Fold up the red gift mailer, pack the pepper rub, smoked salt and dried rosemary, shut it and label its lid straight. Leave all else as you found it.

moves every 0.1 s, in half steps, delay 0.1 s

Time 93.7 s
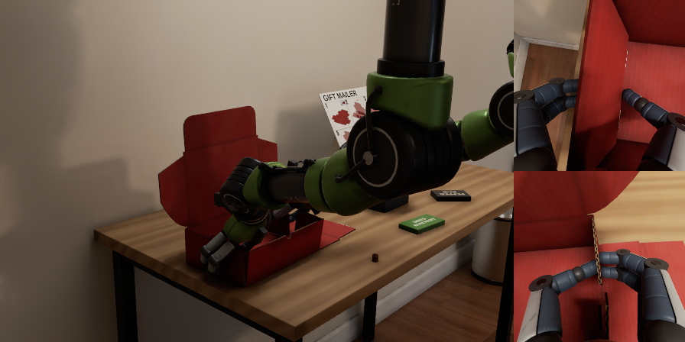C517 R511620557447570548567500575000t500493628i512507629m488507631e614545495 L481625508456586527563508577048t500539633i512473630m488473631e539545413

Lt500497499
Lt500497499
L500502500t500497499
Lt500491498i500504499m500505499
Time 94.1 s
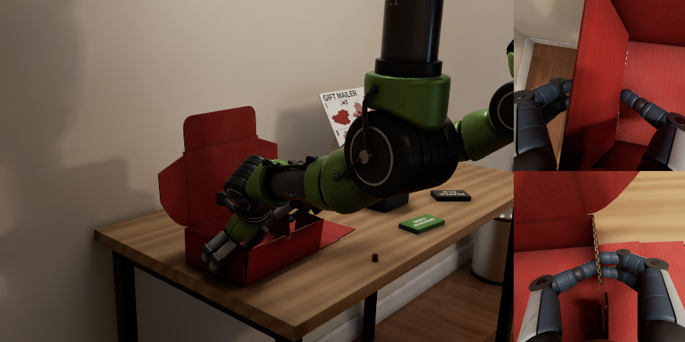C517 R511620557447570548567500575000t500493628i512507629m488507631e614545495 L481625508455586524562511578046t500536632i512473630m488473631e539545413

Lt500482494i500510497m500511496
Lt500476489i500515494m500516493
Lt500482491i500514494
L501498503t500491495i500513497m500514497
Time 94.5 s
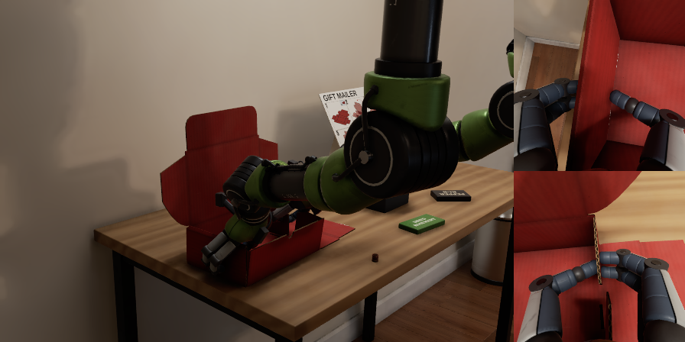C517 R511620557447570548567500574000t500493628i512507629m488507631e614545495 L481626508455586524562511578021t500519626i512481627m488481628e539545413

Lt500498500i500509499m500510499
Lt500502502i500505501m500506501
Lt500504502i500503500m500503500
Lt500504502i500502500m500502500
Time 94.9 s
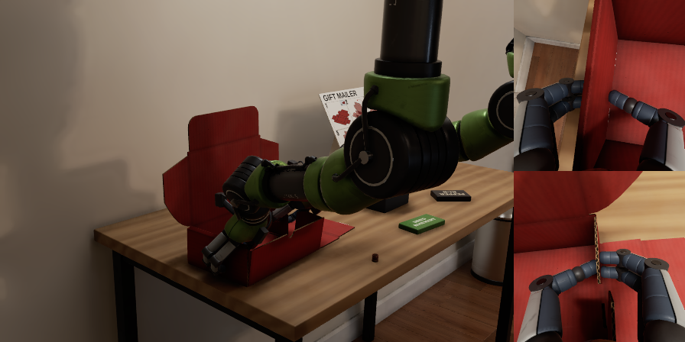C517 R511620557447570548567500574000t500492628i512507629m488507631e614545495 L481626508455586524562511578019t500520627i512483629m488484630e539545413

Lt500504502i500502500m500502499
Li500501499m500502499
Lt500501500i500503498m500504498
L498500499499498502500t500493497i500508496m500508496
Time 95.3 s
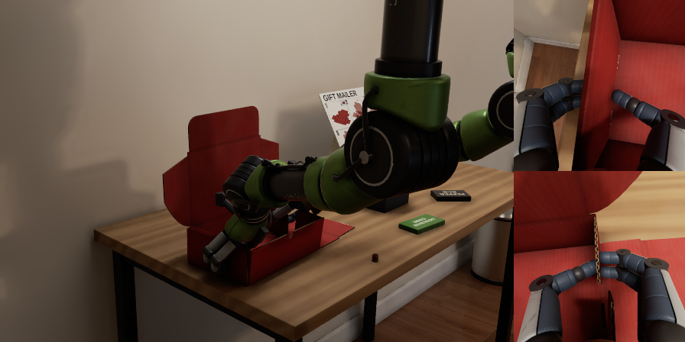C517 R511620557447570548567500574000t500492628i512507629m488507631e614545495 L481625508455586524562511578025t500524629i512482630m488483630e539545413

L497500497497498503500t500485492i500513493m500513493
L495498496496496505500t500483491i500515493m500515492
L497498497496496505500t500487493
L497496497496496505500t500488495i500513495m500513495
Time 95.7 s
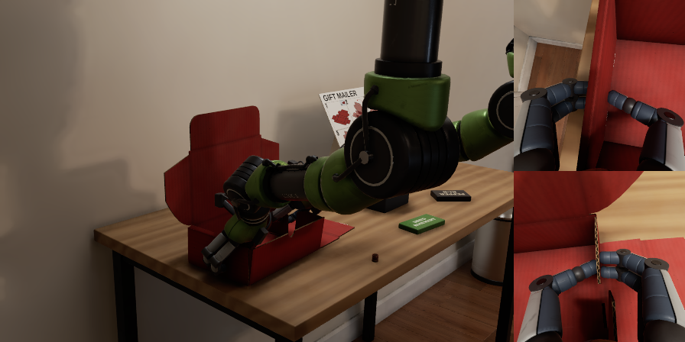C517 R511620557447570548567500574000t500492628i512507629m488506630e614545495 L480626507453586522561513579012t500517626i512488627m488489627e539545413

L497498497496496505500m500513495
L495496496494496504500t500487494i500512495
Rt500513492m500482483 L495498496t500486493i500512495m500512495
L495496496497496503500
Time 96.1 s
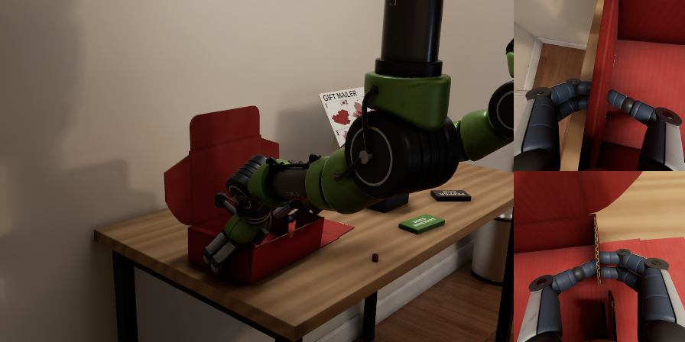C517 R511620557447570548567500574000t500492628i512507629m488506630e614545495 L480626506451585519559516579008t500517627i512492627m488492627e539545413

L496498494496496505500t500485492m500512494
L496498494496496505500
L496500494494496504500i500511494
hold
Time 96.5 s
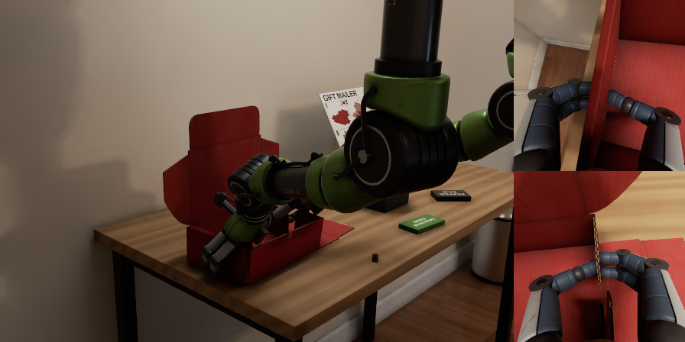C517 R511620557447570548567500574000t500493628i512507629m488507630e614545495 L479625506449584516557519580007t500517627i512493627m488493627e539545413

hold
hold
hold
hold
L501500496499496504500
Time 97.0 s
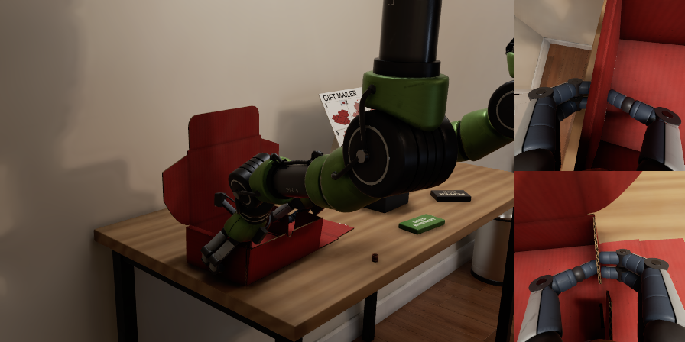C517 R511620557447570548567500574000t500493628i512507629m488507630e614545495 L479625506448584514556521580006t500517627i512493627m488493627e538545414

L501502496495492509500
L503504497493490513500
L503504499492490512500
L503502499492490512500t500486493i500512493m500512493
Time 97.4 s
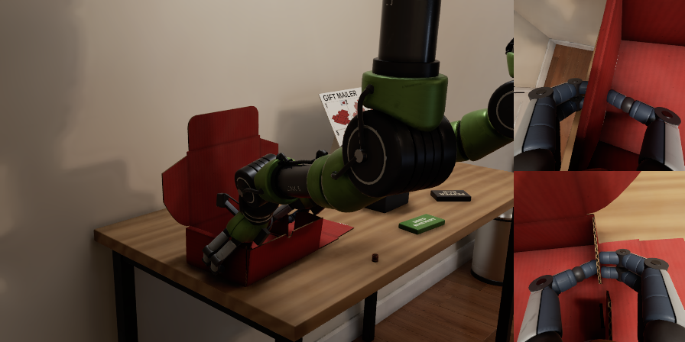C517 R511620557447570548567500575000t500493628i512507629m488507630e614545495 L478626505444582510552526582006t500516627i512493628m488493628e538545414

L502502501493490513500
hold
L500500500498496506500
Lt500487494i500513491m500513491
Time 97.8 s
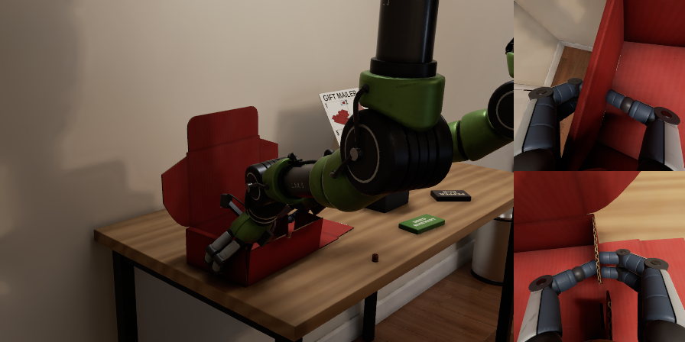C517 R511620557447570548567500575000t500492628i512507629m488507630e613545495 L479626505439579505547531583006t500516627i512493628m488493628e537545415

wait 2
L502502501t500489495i500512491m500512492
L502504501t500492498i500510493m500510494
L502506501499498502500t500494499i500509493m500509494
L502508501t500495500i500508494m500508495
L502512501
L502514501497498503500t500496499i500508494m500508495
Ri500486491m500482484 L500516500t500497500
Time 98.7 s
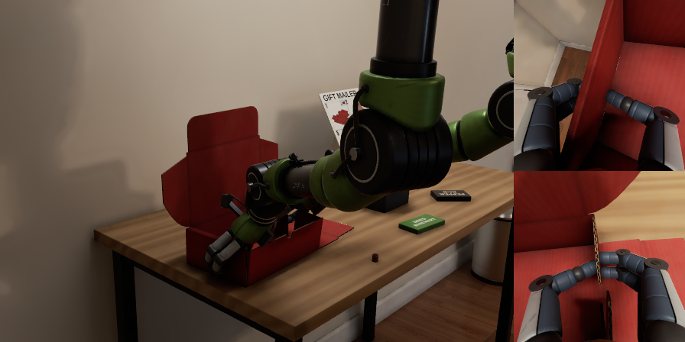C517 R511620557447570548567500575000t500492628i512507629m488507630e613545495 L479626505439579505546531583007t500515628i512492628m488492628e537545415

L500518500497496503500t500494496i500505498m500505498
Li500505499m500505499
hold
hold
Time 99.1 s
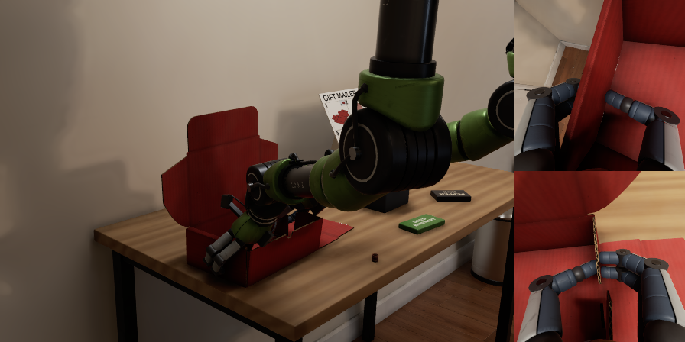C517 R511620557447570548567500574000t500492628i512507629m488507630e613545495 L479626506439579504546531583007t500515626i512491629m488491629e537545416

Lt500495498i500505498
hold
hold
L501510498508504501500t500497499i500504498m500505498
L503506499518510496500t500498500i500503499m500504499
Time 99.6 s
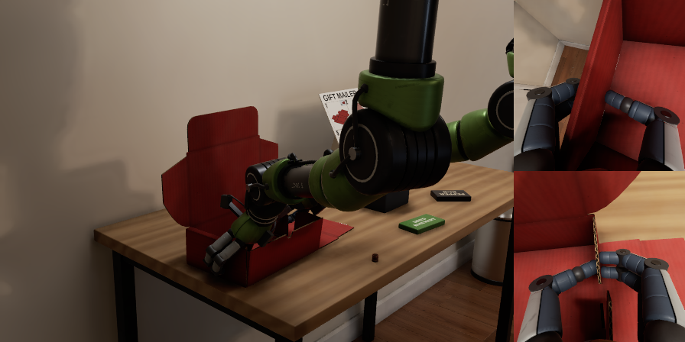C517 R511620557447570548567500574000t500492628i512507629m488507630e613545495 L479626506439579504547531583007t500514626i512491629m488491629e537545416

L501506498523514495500
L500504500525514496500t500499500m500504499
L500504500525514496500i500503499
L502502501525514496500t500499500
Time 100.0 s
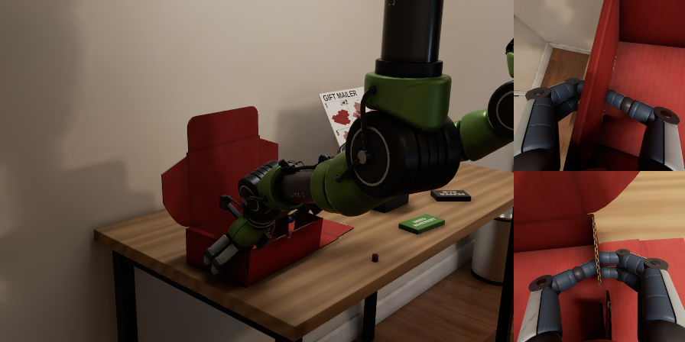C517 R511620557447570548567500575000t500492628i512507629m488507630e613545495 L479627506443580517554520582008t500515627i512490630m488490630e539545412

L502502501523516495500m500503499
L502502501523514495500
L502502501516510497500
Rt500514492m500483485
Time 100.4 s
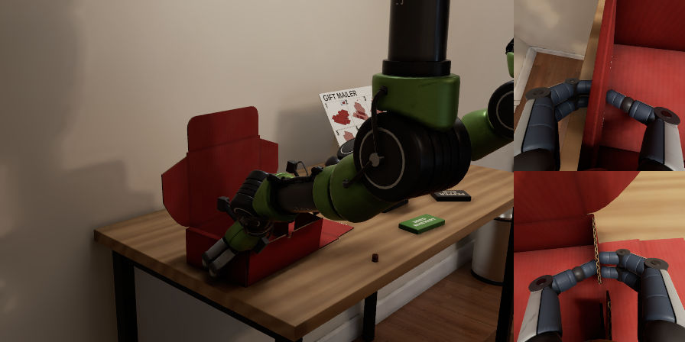C517 R511620557447570548567500575000t500492628i512507629m488507630e613545495 L479626507448579532560508579010t500516628i512489630m488489630e541544410

L501504498508506501500
hold
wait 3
L501504498506506500500t500495497i500507497m500508497
L499504497504506499500t500490494i500510495m500511495
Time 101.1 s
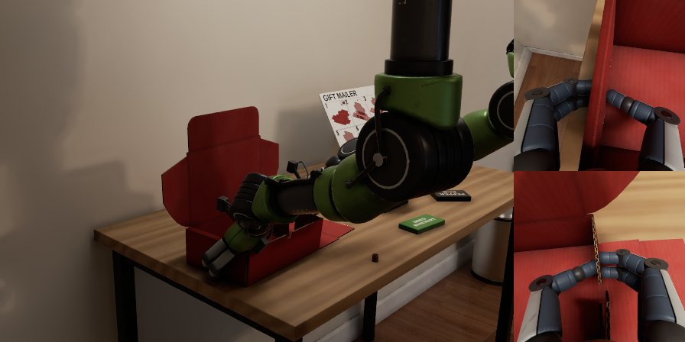C517 R511620557447570548567500575000t500493628i512506629m488507630e614545495 L479626507448579534561506579011t500516628i512488631m488488631e541544410

R501506498 Lt500488492i500512493m500513493
L501504498504506499500i500512493m500513493
L501504498499502497500t500492495i500512493m500513493
L501504498491500495500i500512494
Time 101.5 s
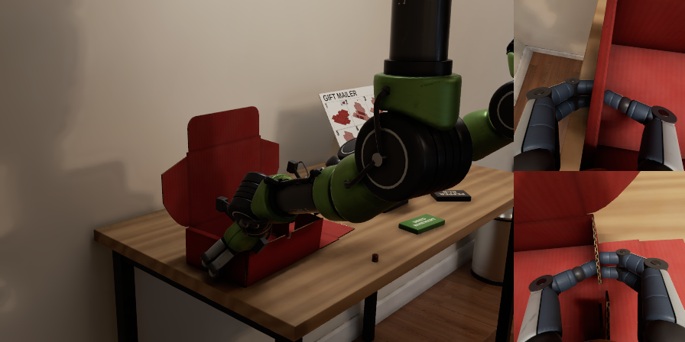C517 R511620557447570548567500575000t500493628i512507629m488507630e614545495 L479626507448579532561507579004t500511625i512490630m488490630e541544410

L501506498487498495500t500493496
L503506499483496494500
L503508499481494493500i500510495m500511495
L502510501479494493500
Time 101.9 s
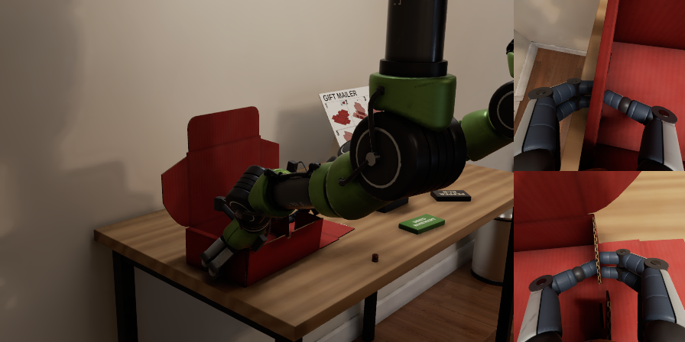C517 R511620557447570548567500574000t500493628i512507629m488507630e614545495 L479627506449582525559512580003t500512625i512492629m488492630e540544412

L503512499478494490500m500511494
L503514499478496490500
L503514499478496490500
L503516499478496490500
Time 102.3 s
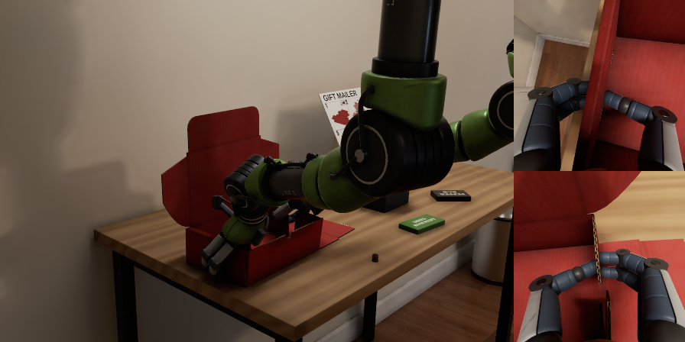C517 R511620557447570548567500574000t500493628i512507629m488507630e614545495 L479627506452587514557518580003t500511625i512492628m488491630e537545415

L503516499483496494500
hold
Lt500495499m500512492
Lt500494498i500510496m500511494
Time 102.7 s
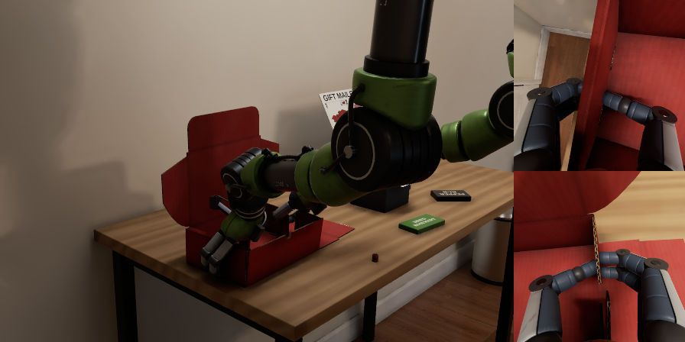C517 R511620557447570548567500574000t500493628i512507629m488507630e614545495 L479627506455589505556524580002t500510623i512491628m488491630e535544419

hold
hold
R500504500t500507496i500492496m500491494 L503512497509504499500
R500502500t500501500i500499500m500499500 L503510497518508502500
R500500500t500498500i500501500m500501500 L503510497526512505500t500495499i500509496m500510494
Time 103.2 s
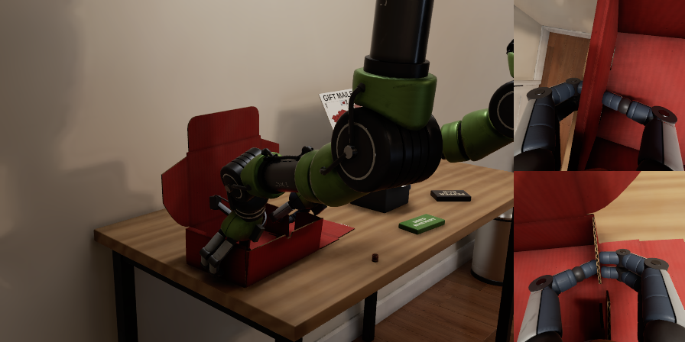C517 R511620557447570548567500574000t500492628i512507629m488507631e614545495 L479627506455589508557522579002t500511623i512491629m488491630e535545419

R502498501t500497500i500503500m500503500 L503508497528512506500i500509497m500509495
Rt500496500i500504500m500503499 L503508497530512504500
R502490501498500499500t500492500i500508500m500509499 L503508497530512504500
R503464499488496492500t500488501i500512501m500512500 L501506496532514507500
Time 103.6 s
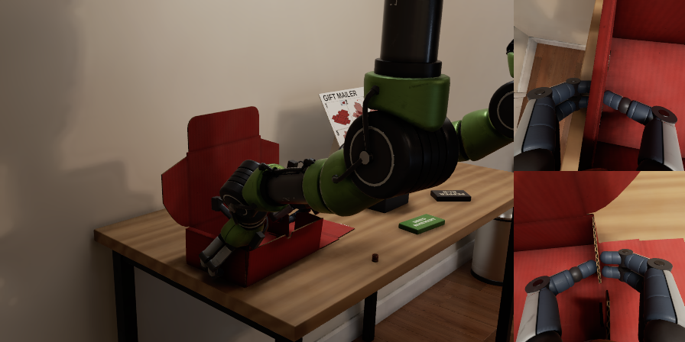C517 R511620557447571547567500575005t500488628i512510630m488510631e614545495 L479627506454585525562511578003t500511625i512491630m488491629e539545413

R504434495477494486500 L501506496532514507500
R495418483465496486500m500506500 L501506496532514507500m500508497
R478420467457500489500i500503500 L501506496532512507500
R450436442453508496500 L501504496525508507500
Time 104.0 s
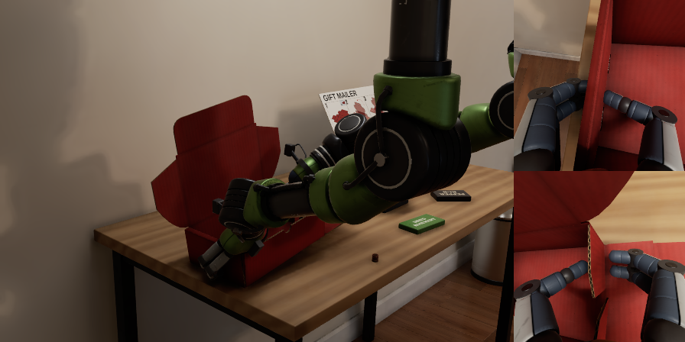C517 R511610555451579536565506576026t500478629i512521631m488521631e614545495 L479627507454579542567500574003t500512625i512491631m488492629e541544411

R427456424453516502500 Lt500494497i500510493m500506498
R414478408456526506500
R407492402462530506500 L501508498507502505500
R406500399465532504500
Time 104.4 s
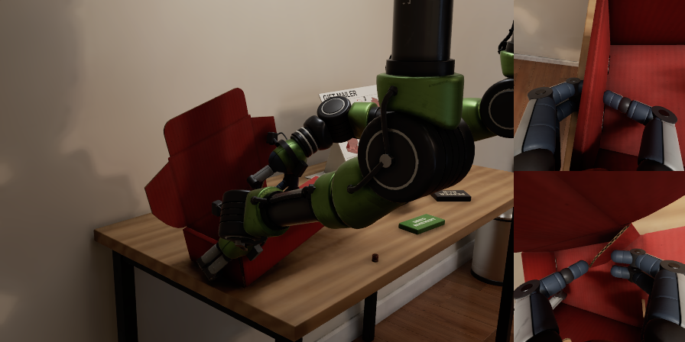C517 R500604543453586519572525564028t500477629i512523631m488522631e610544497 L479626506455575548569495573003t500511625i512490631m488492629e542544410

R406506399467532503500
R409510404469530504500 Li500510492m500505499
R415518409473526503500
R431528425482518502500
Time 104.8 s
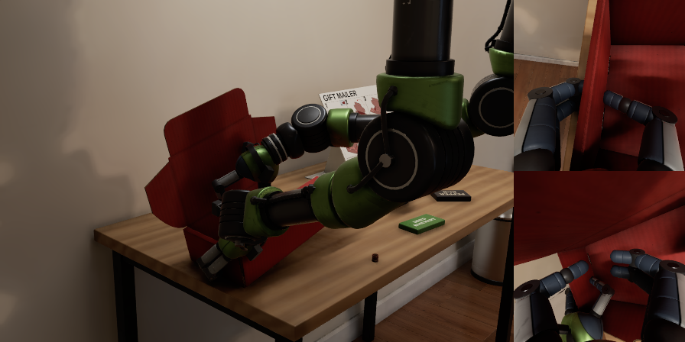C517 R484605526455588511582536544028t500477629i512522630m488522631e604544498 L479626507455575548569495572003t500512625i512491631m488492629e542544410

R448534442
R470528464
R486514480
R496504492499500502500
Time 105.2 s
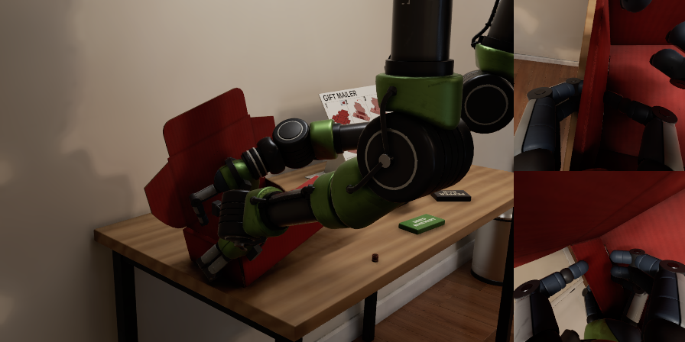C517 R476610517455589509584539537028t500477629i512522630m488522631e596543499 L479626507455575548569495572003t500511625i512490631m488492630e542544410

Lt500494497i500511492m500504500
hold
hold
R503498497495506496500 L503508499499500508500
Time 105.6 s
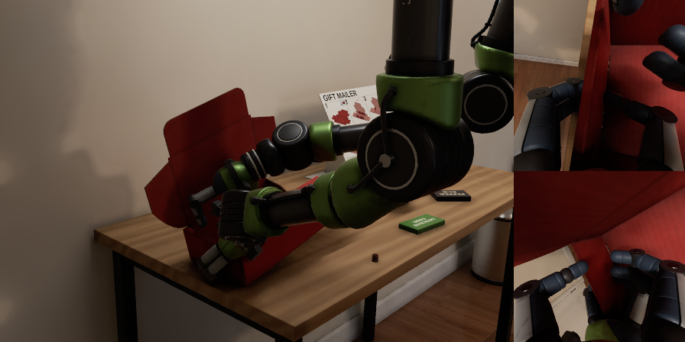C517 R476610517454589508584540537028t500477629i512522630m488522631e596542499 L479626507455575548569495572003t500511624i512490631m488492631e542544410

R506498496488510492500 L503506499492500512500
R508498494485512488500 L504506499487500519500
R508498494483514488500 L504506501486500527500
R508498494483514488500 L506506502487500531500
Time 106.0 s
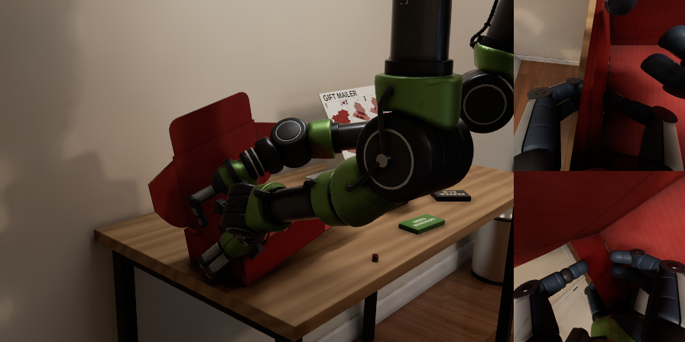C517 R477610516459591505587538531028t500477629i512522630m488522631e596542499 L479627507451576542568503573003t500512624i512490631m488492631e542544410

R509498493483514488500 L506506502487502531500
R508498494483514488500 L506508502488502530500
R508498494483514488500 L504508501491502526500
R506500496488510492500
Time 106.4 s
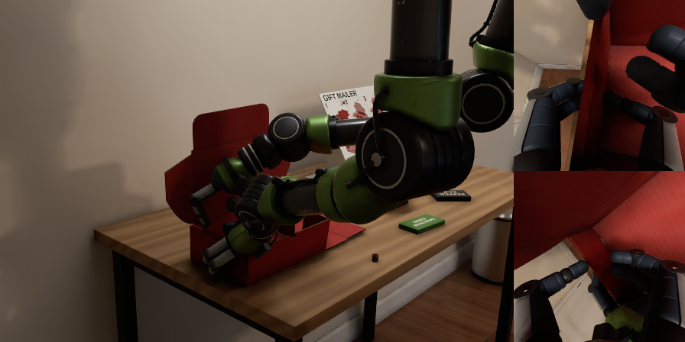C517 R478610515465594499592534520028t500477629i512522630m488522631e595542499 L479626507440573534566521572003t500511624i512491630m488492631e541544409

R503500497493506495500
hold
hold
hold
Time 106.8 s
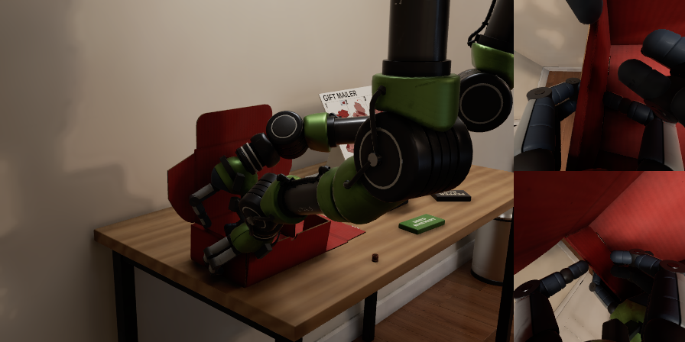C517 R479610515468595496594532515028t500477629i512522630m488522631e594542499 L479626507438571533566525571003t500511624i512490630m488492631e541544409

R502508501 Lt500495499i500512492
R502516501
R502520501
R502522501
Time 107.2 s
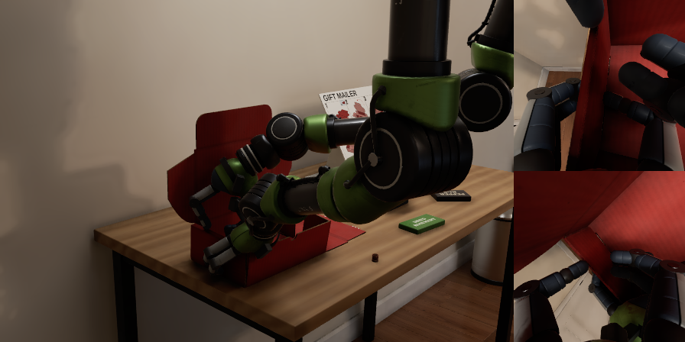C517 R479611515468595496593532515028t500477629i512522630m488522631e594542499 L479626507438571533566524571003t500511624i512490630m488492631e541544409

R503524499
R504526499
R505528498t500501501 L505506498
R507530498
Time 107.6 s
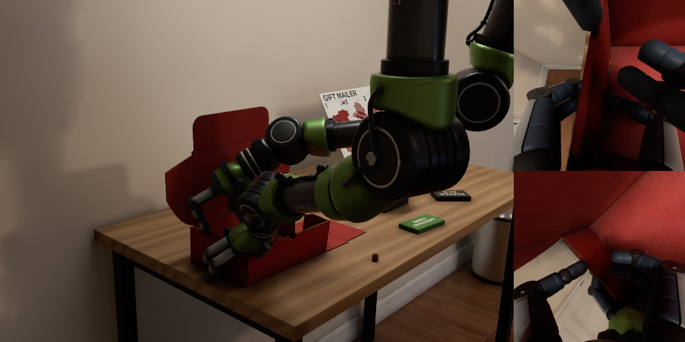C517 R478613515467594496593534515029t500476628i512522630m488522631e593542499 L479627507439573531566524571003t500512624i512490630m488492631e540544410

R507530498t500502502
hold
hold
Rt500503502
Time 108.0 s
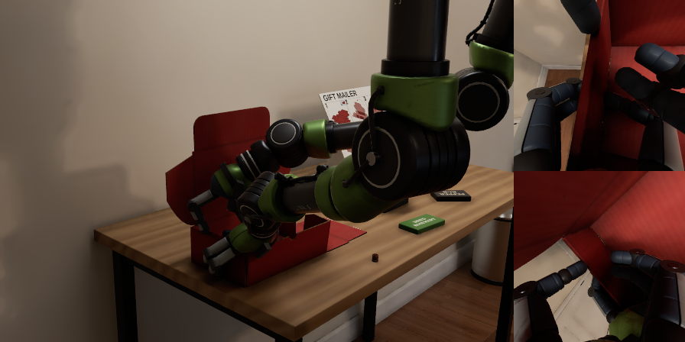C517 R478613515466594496593534515030t500475629i512522630m488522631e593542500 L479627507439573532566524571003t500512624i512491630m488493631e540544410

hold
Rt500504503
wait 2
R506512500t500504502
R506498502 Li500512491m500503499
R505490504
R507486505
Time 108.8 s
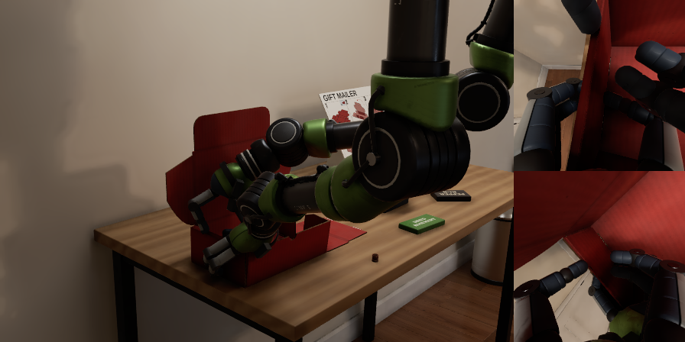C517 R478613515466594496593534515029t500476631i512522630m488522631e593542499 L479627507439573532566524571003t500512624i512491630m488492631e540544410

R508490507t500504499
R509498510
R509506510t500504497
R510514508
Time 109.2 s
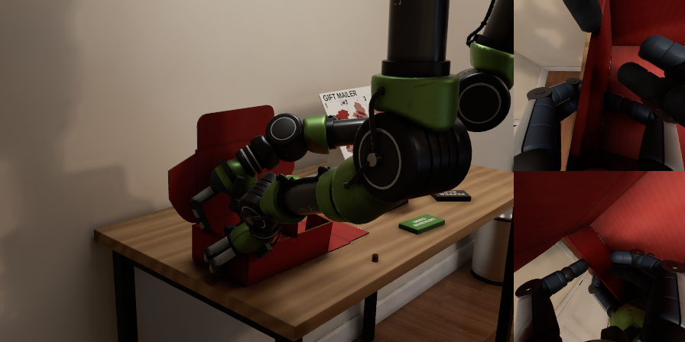C517 R479611515468595496593532515028t500477632i512522630m488522631e594542499 L479626508438571533566524571003t500512624i512491629m488493631e541544409

R510520508t500504496
R511524506
R511528504
R512528502t500507497
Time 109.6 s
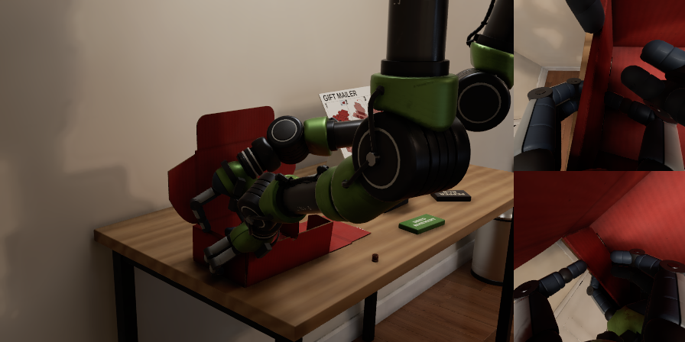C517 R479613516467594496593533515030t500475630i512522630m488522631e594542499 L479626508439572533566524571003t500513624i512492629m488493631e540544410

R512526502
Rt500508498
R514524503t500509498
hold
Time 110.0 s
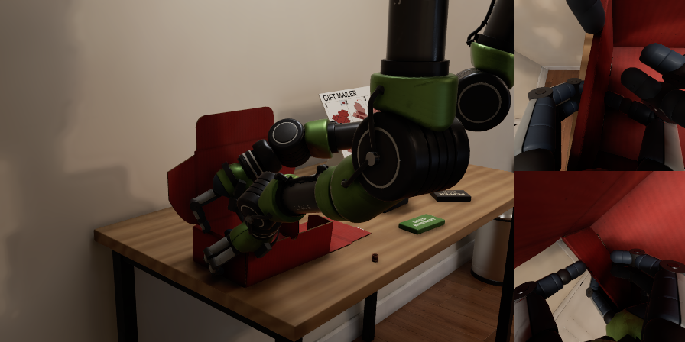C517 R479613516466594496593534515031t500474629i512522630m488522631e594542500 L479626508439573532566524571003t500513624i512492629m488493631e540544410

R514524503t500510499
Rt500511499
hold
Rt500511499
R510516501t500512498
R504500499t500512498
R503486499500504489500t500512498
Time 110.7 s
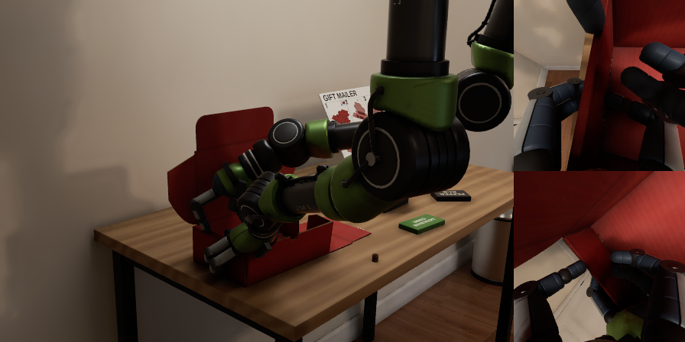C517 R479613516466594496593535515030t500475630i512522630m488522631e594542500 L479626508439573532566524571003t500513624i512492629m488493631e540544410

R503476497497510484500t500512497
R507474498497518480500
R510476501497522478500
R511484504498522480500t500508495 Li500507496m500507494
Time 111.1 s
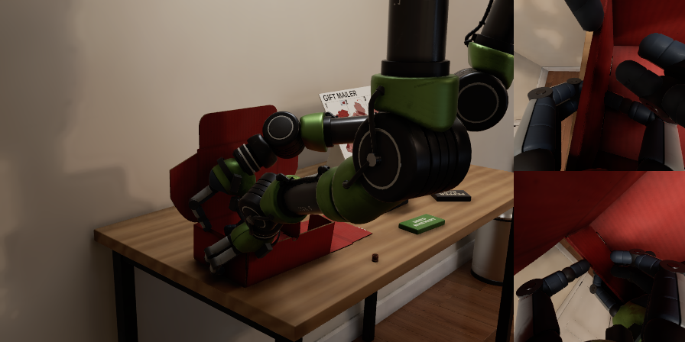C517 R479611515473596496595528511026t500479631i512522630m488522631e592542499 L480626508438571533566524571003t500512624i512492629m488493631e541544409

R511492506498516487500
R511498506499510491500t500508494
R510500508500508494500t500508493
R510500508
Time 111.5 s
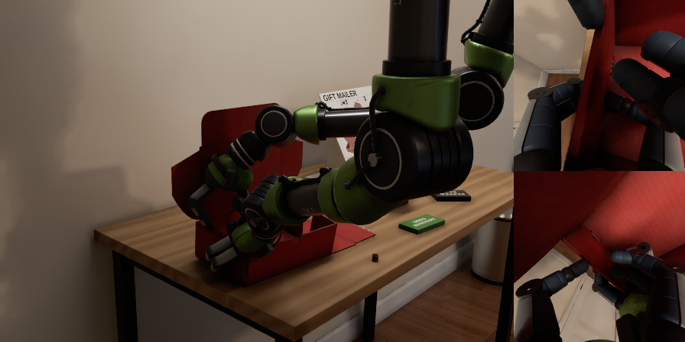C517 R480610515481598497598519502028t500477632i512522630m488522631e590541499 L480626508437570535566524571003t500513624i512492629m488494630e541544409

Rt500509492
hold
hold
hold
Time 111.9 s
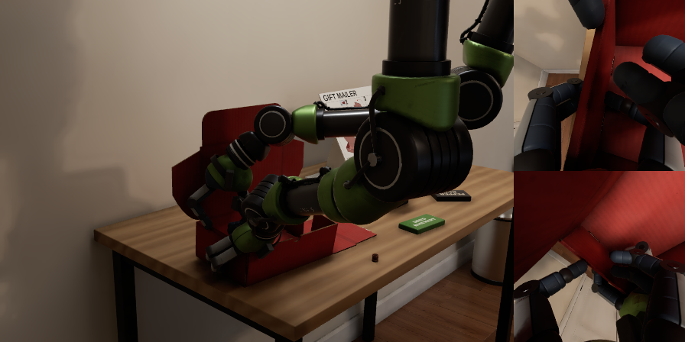C517 R480610515483599497599517500029t500475630i512522630m488522631e590541499 L480626508437570535566524571003t500513624i512492629m488494630e541544409

R499504502t500511493
R492510499
R489512496501498503500
R487510493502494505500t500509495
R488506492504490508500t500507497
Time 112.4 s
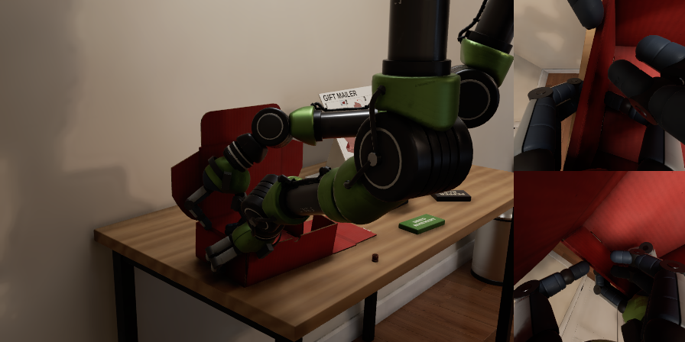C517 R479611515483598498598517500025t500480627i512522630m488522631e588540499 L480626508438570534566524571003t500513624i512492629m488494630e541544409

R488504492504490508500t500505498
R490502492502492505500t500503500
R490500492503494503500t500500501
R492496493503496503500t500498502
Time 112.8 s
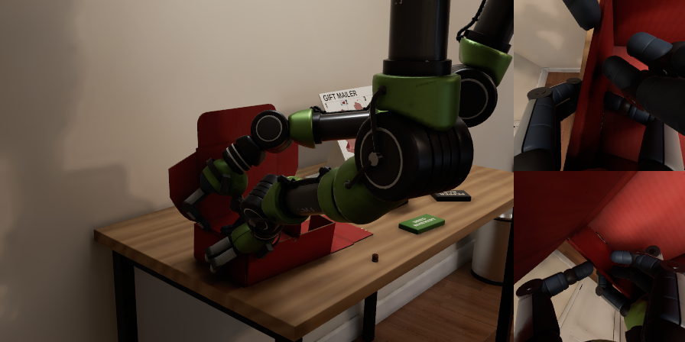C517 R476612514479598498598521506021t500484625i512522630m488522631e587540500 L479626508438571534566524571003t500512623i512491629m488493630e541544409

R493490491t500496502
R494484494502500501500t500495503
R496482494t500495502
R504482499t500496502
